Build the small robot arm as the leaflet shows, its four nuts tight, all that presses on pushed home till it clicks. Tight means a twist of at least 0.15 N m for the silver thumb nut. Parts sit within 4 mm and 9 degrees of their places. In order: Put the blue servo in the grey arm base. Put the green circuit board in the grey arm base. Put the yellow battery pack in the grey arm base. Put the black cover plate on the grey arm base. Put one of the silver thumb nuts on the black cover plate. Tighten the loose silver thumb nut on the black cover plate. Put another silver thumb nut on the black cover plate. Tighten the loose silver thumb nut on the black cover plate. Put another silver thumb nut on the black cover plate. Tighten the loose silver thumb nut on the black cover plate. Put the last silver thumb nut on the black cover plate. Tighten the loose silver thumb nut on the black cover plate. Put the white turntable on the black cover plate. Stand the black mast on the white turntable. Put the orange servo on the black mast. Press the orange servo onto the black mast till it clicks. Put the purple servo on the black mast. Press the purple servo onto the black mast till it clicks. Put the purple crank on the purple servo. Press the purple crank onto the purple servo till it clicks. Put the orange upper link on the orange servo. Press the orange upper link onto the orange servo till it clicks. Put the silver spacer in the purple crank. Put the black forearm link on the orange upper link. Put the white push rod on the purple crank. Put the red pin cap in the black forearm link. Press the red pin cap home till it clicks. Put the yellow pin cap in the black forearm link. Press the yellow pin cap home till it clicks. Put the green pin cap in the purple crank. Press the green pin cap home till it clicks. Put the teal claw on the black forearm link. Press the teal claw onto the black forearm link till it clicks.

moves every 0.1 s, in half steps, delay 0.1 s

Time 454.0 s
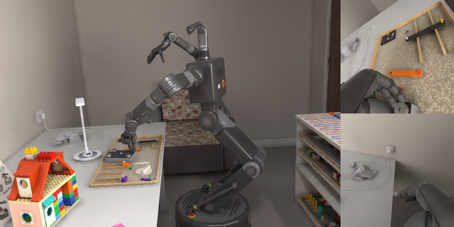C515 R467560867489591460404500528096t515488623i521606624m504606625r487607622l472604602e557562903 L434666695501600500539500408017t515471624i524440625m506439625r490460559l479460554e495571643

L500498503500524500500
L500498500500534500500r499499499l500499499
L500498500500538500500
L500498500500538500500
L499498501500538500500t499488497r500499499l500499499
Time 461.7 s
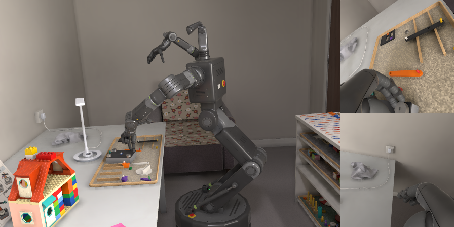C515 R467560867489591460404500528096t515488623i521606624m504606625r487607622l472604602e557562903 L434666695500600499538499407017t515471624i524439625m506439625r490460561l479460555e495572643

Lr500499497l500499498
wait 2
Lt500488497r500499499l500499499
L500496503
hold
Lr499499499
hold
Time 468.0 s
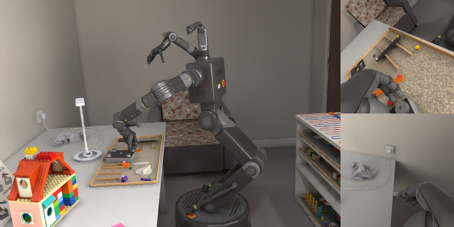C515 R467561867489591460404500528096t515488623i521606624m504606625r487607622l472604602e557562903 L434666695500600499476499403035t515478624i523429625m506428625r490459564l478461558e486577647

L501498501499418501500
L501498501500448503500
L501498501501480501500
L501498501
hold
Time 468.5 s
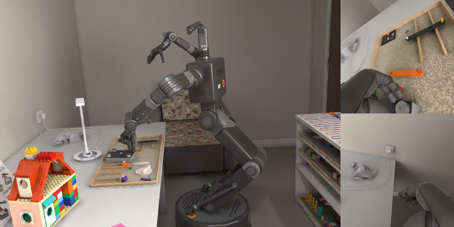C515 R468560867488591460404500528096t515488623i521606624m504606625r487607622l472604602e557562903 L434666695500600500538500408035t515478624i523429625m506428625r490460566l479461559e495571644

hold
Lt500498500i500502500m500503500
Lt500496500i500504500m500505500
Li500505500m500505500
Lt500496500i500505500m500505500
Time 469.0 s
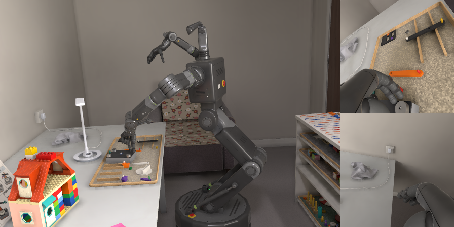C515 R467560867489591460404500528096t515488623i521606624m504606625r487607622l472604602e557562903 L434666695500600500538500407029t515475624i523431625m506432625r490460566l479461559e495571644

Lt500497500i500505500m500505500
Lt500497500i500505500m500505500
Lt500497500i500505500m500505500
Lt500501500i500499500m500503500
Lt500494499i499503499m500503499
Lt501487497i499507498m500506497r500500497l500500498
Ll501500497
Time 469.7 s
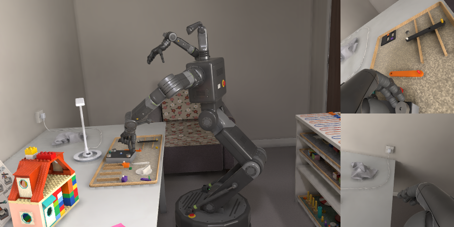C515 R467560867489591460404500528096t515488623i521606624m504606625r487607622l472604602e557562903 L434666695500600500538500407020t515472624i524436626m506438626r490460566l479461559e495571644

Lt501487497i499508498m500507497r500500497
Lr500500497l501499498
Ll500500498
Lr500500497l500500498
hold
Lt502487496r500499497l500499498
hold
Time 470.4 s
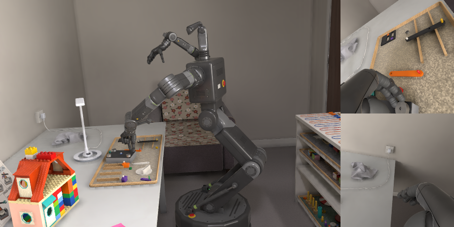C515 R467560867489591460404500528096t515488623i521606624m504606625r487607622l472604602e557562903 L434666695500600500538500407017t515471624i524438626m506439625r490460559l479460554e495571644

L501500499
Lr500499498l500499498
hold
Lt502486496i499508497m500508497r500499499
Lt502484495i498509497m499509496r499499499
Lt503482495i498510497m499510496
L501500501500508500500
L500498500500522500500r500499500
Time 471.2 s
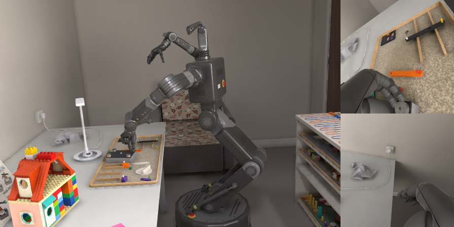C515 R467561867489591460404500528096t515488623i521606624m504606625r487607622l472604602e557562903 L434666695500600500538500407017t515470624i524438625m506439625r490458556l478459551e495571644

L500500500500534500500
L501500501500538500500
L501500501500540500500
L501500501499538499500t499483494i499511496m500508496
L501500501499538499500
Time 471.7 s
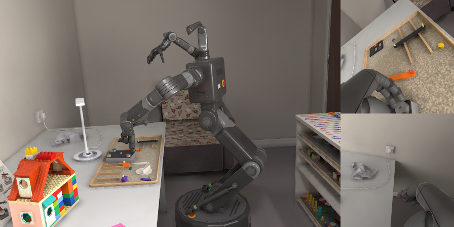C515 R467561867489591460404500528096t515488623i521606624m504606625r487607622l472604602e557562903 L434666695500600500511500401016t518470624i524437626m505440625r490457556l478459551e491574645

L503498500500538500500
L503498500500534500500t497483495
L503498500500524500500
L501498501500516500500
L503498500500514500500
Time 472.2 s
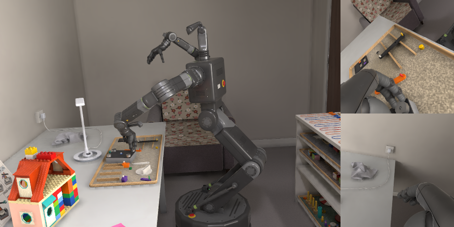C515 R467561867489591460404500528096t515488623i521606624m504606625r487607622l472604602e557562903 L434666695500600500482500402016t518470624i524438625m505440625r490457556l478459551e486577647

L501498501500498500500
Lt496483494m501507497
hold
hold
hold
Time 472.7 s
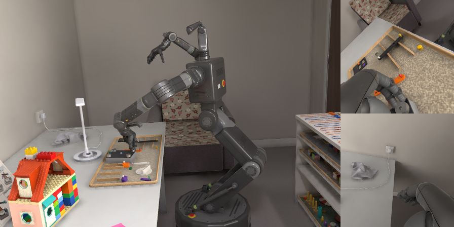C515 R467561867489591460404500528096t515488623i521606624m504606625r487607622l472604602e557562903 L434666695500600500481500402017t517470624i524438625m506439625r490457556l478459551e486578648

Lt497487496i498508498m500506498
L503498500t499495499i499503499m500502499
L503498500500500500500t500501500i500499500m500499500
L503498500500498500500t500501500i500499500m500499500
Lt500502500i500498500m500498500
L501498499t500502500i500498500m500498500
Lt500505500i500494500m500493500r500501501l500501501
Lt498495500i499505500m501500500r500503510l501502509
Lt498495500i499506500m500501500
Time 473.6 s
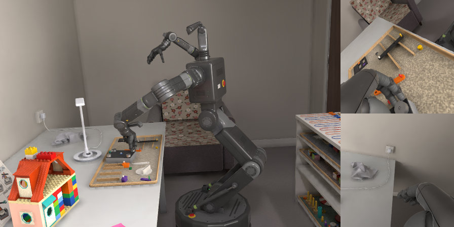C515 R467560867489591460404500528096t515488623i521606624m504606625r487607622l472604602e557562903 L434666694500600500482500402025t517474624i524434625m506434625r490457556l478459551e486577647

Lt498494500m500501500
Lt499500500m500501500
Lt501489497i499507498m500506498r500500499l500500499
Lt502479493i498512496m500511496r500500497l500500497
Lt503472489i497516494m499513494
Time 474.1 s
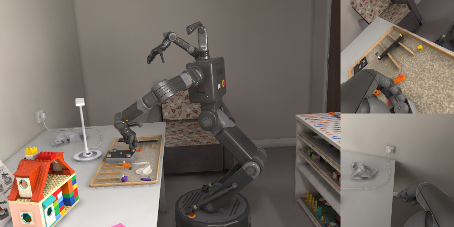C515 R467560867489591460404500528096t515488623i521606624m504606625r487607622l472604602e557562903 L434666694500600500482500402018t515469624i524437626m506436625r490460565l479461559e486577647

Lt502476491i498514495m499511495r500500497l501499497
Lt501482494i498511496m500508497r500500497
Ll501499498
Lr500500497l500500498
Ll500500498
Lr500499497l500500498
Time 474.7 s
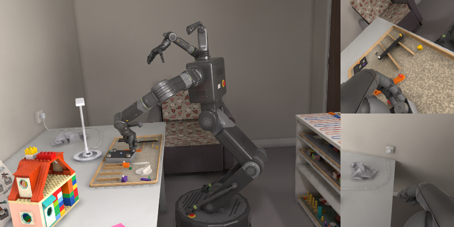C515 R467560867489591460404500528096t515488623i521606624m504606625r487607622l472604602e557562903 L434666694500600500482500402017t516469624i524438626m506437625r490460560l479460555e486577647

hold
Lr500499498l500499498
hold
hold
L500496503r500499499
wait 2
L499496501500508500500
L499496501500514500500
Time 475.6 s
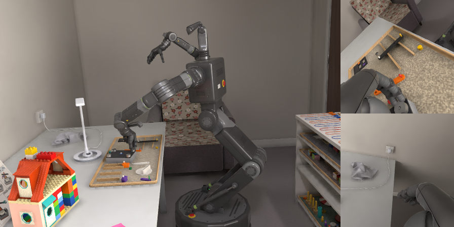C515 R467560867489591460404500528096t515488623i521606624m504606625r487607622l472604602e557562903 L434666694500600500482500402017t516469624i524438626m507437625r490458556l478459551e486577647

L500498503500518500500
L500498503499518501500t501478492i498513496m499509496r499499500
L501496501499518501500t501476491i498514495m499510496
L501496501500518500500t500473489i498516494m499511495
L501496501500518500500
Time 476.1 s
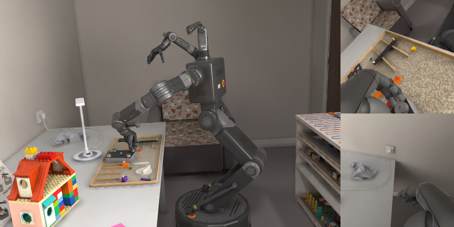C515 R467560867489591460404500528096t515488623i521606624m504606625r487607622l472604602e557562903 L434666694500600500468500405016t518469624i524437626m506438625r490458556l478459551e484579649

L500496503500518500500
L500496503500518500500
L500496503500516500500
L500496503500512500500
L500496503500508500500t497474490
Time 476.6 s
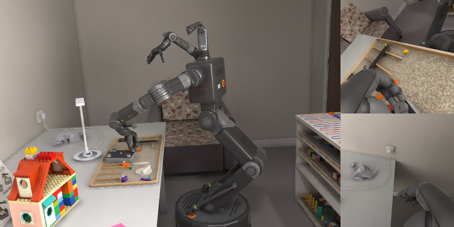C515 R467560867489591460404500528096t515488623i521606624m504606625r487607622l472604602e557562903 L434666694500600500454500411015t519468624i525438625m505438625r489457556l478459551e482581650

L501496501500508500500
L501496501500508500500t495474490m501510496
L500496503500506500500
L500496503500506500500
L500498503500506500500
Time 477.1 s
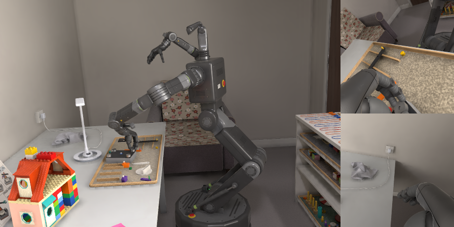C515 R467560867489591460404500528096t515488623i521606624m504606625r487607622l472604602e557562903 L434666694500600500449500414015t519468624i525439625m505437625r489457556l478459551e480581651

L500498503500506500500
L500496503500506500500t494474489i497514495
L500496503500506500500
L500498503500506500500
L500498503499508501500
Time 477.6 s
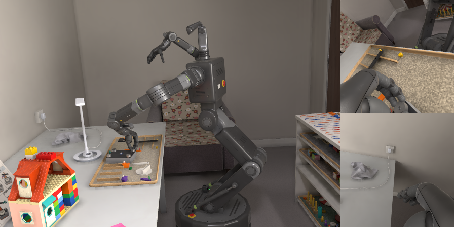C515 R467560867489591460404500528096t515488623i521606624m504606625r487607622l472604602e557562903 L434666694500600500445500417015t519468624i524439625m506437625r489457556l478459551e480582651

L500498503499512501500t493474489i497513495
L500498503500514500500
L499498504500512500500
L499498504500510500500
L499496504500508500500
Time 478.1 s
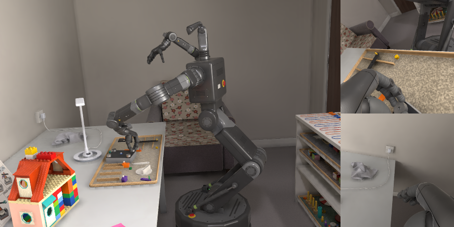C515 R467560867489591460404500528096t515488623i521606624m504606625r487607622l472604602e557562903 L434666694500600500438500421015t518468624i523439625m506437625r489457556l478459551e478583652

L499496504500506500500
L499498504500506500500t492474488
L499498504500506500500
L499496504500508500500
L499496504500508500500
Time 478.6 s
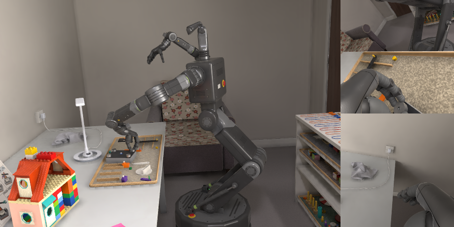C515 R467560867489591460404500528096t515488623i521606624m504606625r487607622l472604602e557562903 L434666694501600500434500425015t518468624i523439625m506437625r489457556l478459551e477583653

L499498504500506503500
L499496504500506503500t492475489m500512495
L499496504500506500500
L499498504500508500500
L499496501500508500500
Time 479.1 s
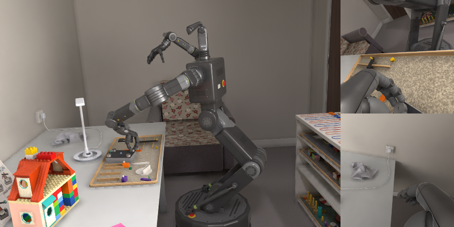C515 R467560867489591460404500528096t515488623i521606624m504606625r487607622l472604602e557562903 L434666694500600500430500429015t517468624i523439625m505437625r489457556l478459551e477584654

hold
L499498504499506501500
L499498504499508501500
L499496504500508500500
L499496504500506500500
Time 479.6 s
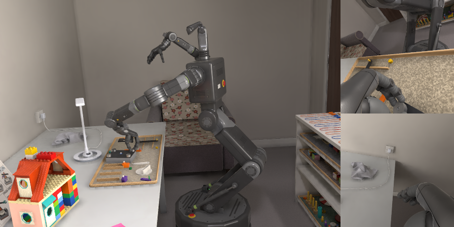C515 R467560867489591460404500528096t515488623i521606624m504606625r487607622l472604602e557562903 L434666694500600500426500432015t517468624i523439625m505436625r489457556l478459551e476584654

L501498501500500500500t491475489i499512496
hold
hold
L499498504i498508497m501514493
hold
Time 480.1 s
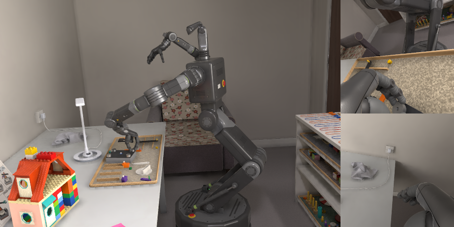C515 R467560867489591460404500528096t515488623i521606624m504606625r487607622l472604602e557562903 L435666694500600500426500433014t515467624i524442624m505435625r489457556l478459551e476584654

L500498503500500500500
hold
Lt499478491i499506498m498518493
hold
Lt500479492i499502500
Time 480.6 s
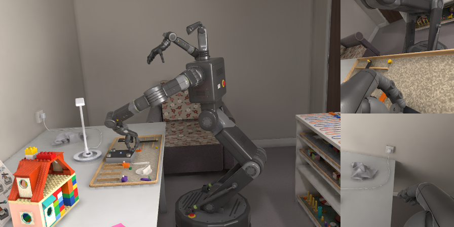C515 R467560867489591460404500528096t515488623i521606624m504606625r487607622l472604602e557562903 L434666694501600500426501432009t510465623i522450621m508433625r489457556l478459551e476584654

Lt500490497i500499501m500509498
Lt500501500i501497501m501500500
Li501497500m500499500
L501498501t499501499i501496500m500499499
Lt499501499i500496500m500498499
Lt499503500i500495501m500497500
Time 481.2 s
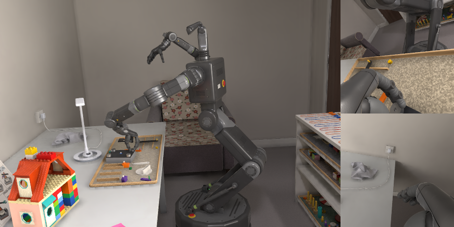C515 R467561867489591460404500528096t515488623i521606624m504606625r487607622l472604602e557562903 L434666694501600500426500433013t511468623i523449621m508431625r489457556l478459551e476584654

Lt501509501i502484503m500493500r500501504l500501503
Lt503509501i501479504m499496500
Lt504506501i501483503m499500500r501503504
Li500494501m499503500r500501505l501502503
Li500501500l501502503
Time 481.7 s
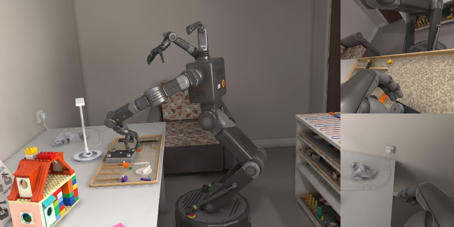C515 R467561867489591460404500528096t515488623i521606624m504606625r487607622l472604602e557562903 L434666694500600500426500433035t514477624i524427625m507427625r490460561l478460554e476584654

Lr500499503l501501503
Li500501500r500500502
Lr500500502l500500502
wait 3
L503498500
hold
hold
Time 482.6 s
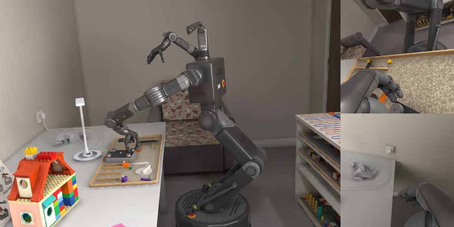C515 R467561867489591460404500528096t515488623i521606624m504606625r487607622l472604602e557562903 L435666694501600500426500433034t514477624i524429625m507428625r490460566l478461559e476584654

L500496500
L500480503
L500462503499500501500t501498500i500502500m500503500
L503454500496490504500t501496500
L506458497494480506500t502483496i499508498m499508497r500500498l501499499
L511466488492470506500t500498500i500501500m500501500r500501500l501499500
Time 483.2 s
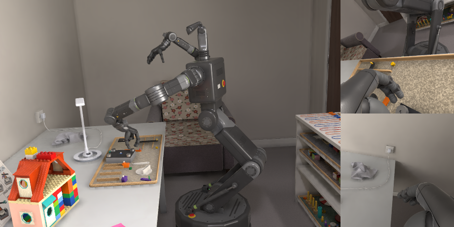C515 R467561867489591460404500528096t515488623i521606624m504606625r487607622l472604602e557562903 L435660694499600499428499431030t515476624i524430625m507431625r490460566l478461559e478582652

L514472483490466507500t501489497i499506499m500506498r500500498l500499499
L516478477490464507500t499508502i500498501m500498501r500500501l500500501
L516482474493464507500m500498501
L516486471494464506500t499508502
L518488470494464506500
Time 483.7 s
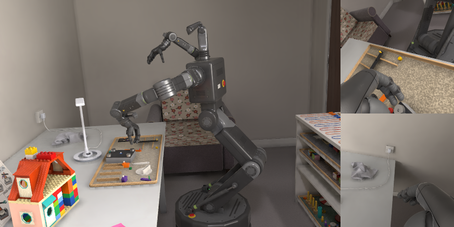C515 R467560867489591460404500528096t515488623i521606624m504606625r487607622l472604602e557562903 L438654689495599490451489414023t515471624i523433625m506433625r490460566l479461559e489574646

L518492467493462504500
L516494466493462504500
L516496466494462506500
L515498464496462504500
L515498464496462504500
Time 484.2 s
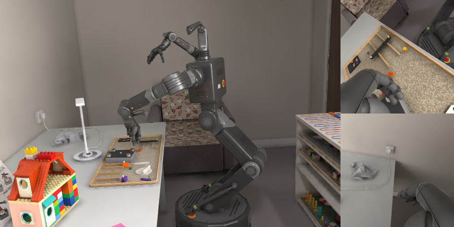C515 R467560867489591460404500528096t515488623i521606624m504606625r487607622l472604602e557562903 L442652680494598483483482403027t515474624i523432625m506432625r490460566l479461560e501567642

L515498461497462503500e542482493
L515498461497462503500
L512500459499462504500
L515502459499464504500
L513500457499464504500
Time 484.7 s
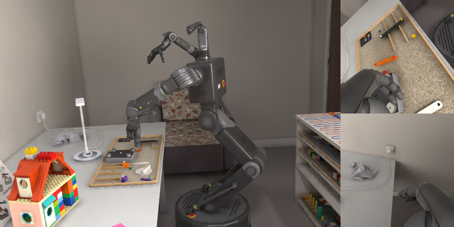C515 R468560867489591460404500528096t515488623i521606624m504606625r487607622l472604602e557562903 L445652670498598479517480403027t515474624i523432625m506432625r490460566l479461560e511562640

L515500456500462503500
L516502454500462503500
L516504454503462503500
L514504453504462504500
L514504453504462504500
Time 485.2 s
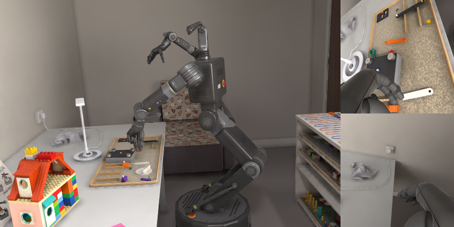C515 R468560867489591460404500528096t515488623i521606624m504606625r487607622l472604602e557562903 L449653658502598480548481414027t515474624i523432625m506432625r490460566l479461560e520558640

L516504452504464504500
L517508453507464504500
L517510453509464505500
L517514456510464507500
L516518460511464505500
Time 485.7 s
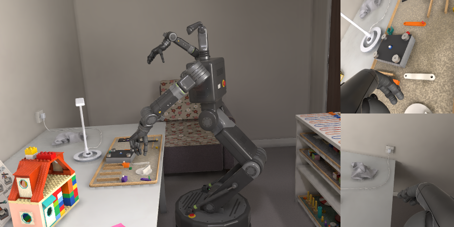C515 R468560867488591460404500528096t515488623i521606624m504606625r487607622l472604602e557562903 L453655645504599487574489434027t515474624i523432625m506432625r490460566l479461560e528558640

L513526469514466505500
L511530477513472507500
L505530489509482505500e521544498
L501528496504490501500e513538498
L499518501e501522499
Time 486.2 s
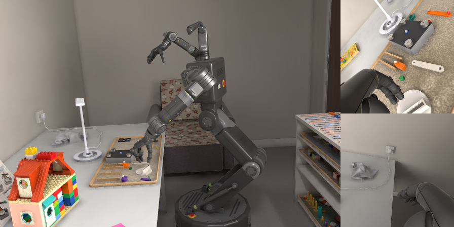C515 R468560867488591460404500528096t515488623i521606624m504606625r487607622l472604602e557562903 L457662638501600499589499455027t515474624i523432625m506432625r490460566l479461560e536567640

L497506503500498500500e500506500
hold
hold
hold
hold
hold
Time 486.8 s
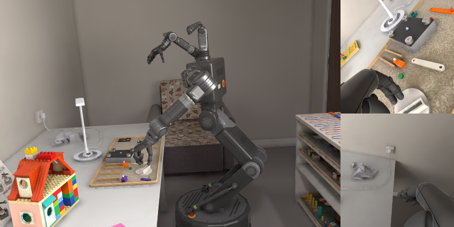C515 R468560867488591460404500528096t515488623i521606624m504606625r487607622l472604602e557562903 L456665638500600500590500457027t515474624i523432625m506432625r490460566l479461560e536570640

hold
L497498503
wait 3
L503510503
L504522504500502500500
L503524503
L499518501
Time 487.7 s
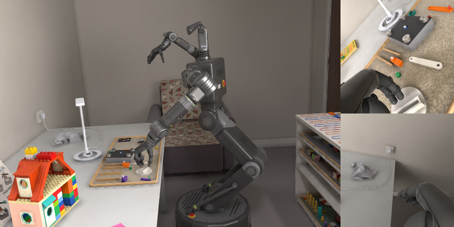C515 R468560867488591460404500528096t515488623i521606624m504606625r487607622l472604602e557562903 L457668638500600500590500456027t515474624i523432625m506432625r490460566l479461560e536571640

L499514501
L499514501
L499510501
L499508501
L500504503
